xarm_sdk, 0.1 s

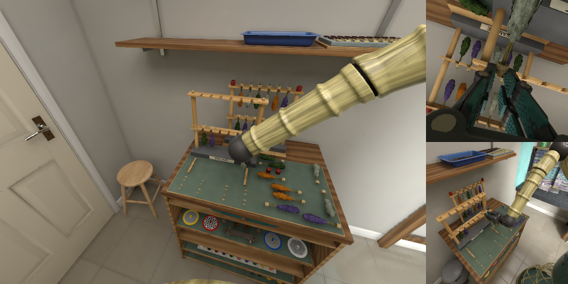R 762 -8 212, 89 -11 -43, 11 99 -4, 16. Camera 135 18 648, 78 17 -60, 21 -98 0
arm.set_servo_cartesian([761.5, -8.1, 212.4, -174.7, 64.3, 178.7])
arm.set_gripper_position(120)

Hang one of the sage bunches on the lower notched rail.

arm.set_servo_cartesian([769.0, 44.1, 216.4, -173.7, 73.5, 179.8])
arm.set_gripper_position(106)
